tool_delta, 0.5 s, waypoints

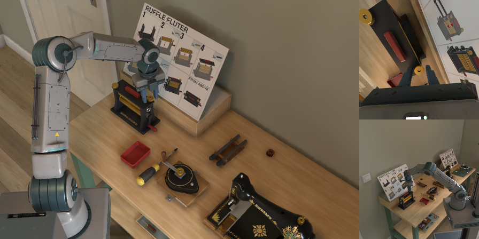R -110 1157 1120, 0 100 0, 89 0 45, 35. Base. Camera 1305, 0 75 66, 100 0 0

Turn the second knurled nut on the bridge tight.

R500500500500500475465 B500500500
